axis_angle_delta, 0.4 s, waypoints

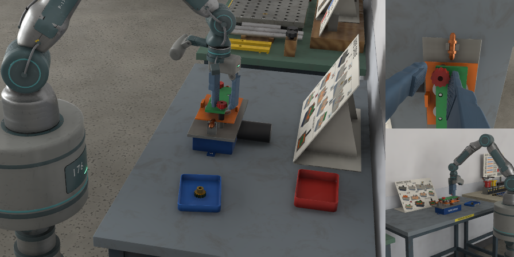R 519 205 148, 0 -1 -100, -98 21 0, 40. Base. Camera 867 -1450 941, -22 86 -46, 97 25 2

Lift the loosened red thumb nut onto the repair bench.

position: 1.1 1.1 0.0; rotation: 0.00 0.00 -1.00 56.3
base: 0.0 0.0 0.0
